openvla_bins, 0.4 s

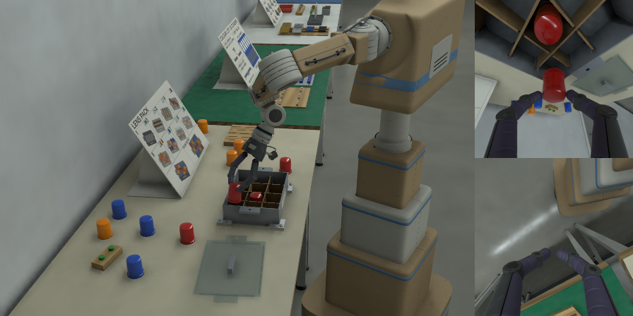R 539 -249 2248, 3 89 46, -75 32 -58, 8, tips 0 -13 146, 0 12 146. L -3 78 1615, -46 88 11, 52 37 -77, 38, tips 0 28 146, 0 -26 147. Base. Camera 933, -4 -89 -46

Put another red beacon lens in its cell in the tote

128 128 128 128 128 128 17 128 128 128 128 128 128 129 162 144 130 130 128 45 128 128 128 128 128 128 128 128 128
